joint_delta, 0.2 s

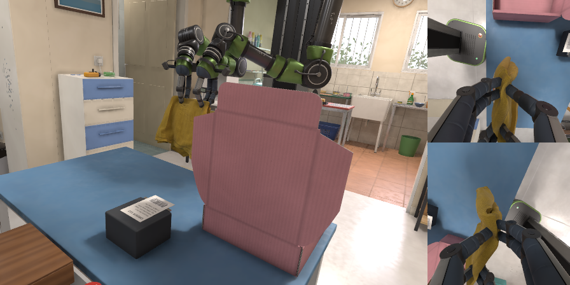R joints -12 -12 124 17 -75 155, 422 -114 1053, 1 0 -100, -79 -61 0, 2, tips 0 -17 144, 12 2 146, -12 2 147. L joints -44 -3 115 -30 -85 -133, 403 -10 1054, 0 -1 -100, 99 15 0, 3, tips 0 18 144, 12 -2 146, -12 -1 146. Torso joints 816. Base. Camera 1041 696 1188, -68 -68 -28, -72 68 8

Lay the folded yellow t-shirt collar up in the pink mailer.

R507501497506499494498t500528485i500478487m500475484 L498505494499499501497t500471485i500522487m500523485 B493509500
